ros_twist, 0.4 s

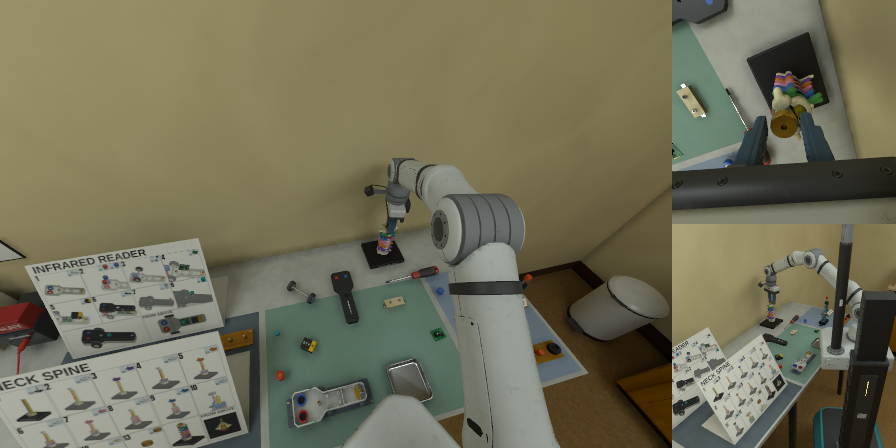R 494 539 180, 1 0 -100, 68 73 0, 34. Base. Head 50 46. Camera -25 212 796, 45 53 -72, 77 -64 0

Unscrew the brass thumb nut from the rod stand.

twist: {linear: {x: 0.000, y: 0.001, z: -0.001}, angular: {x: 0.02, y: -0.01, z: -1.14}}
gripper: {position: 0.034}
cmd_vel: {linear: {x: 0.000, y: 0.000}, angular: {z: 0.000}}
head: {pan: 0.00, tilt: 0.00}
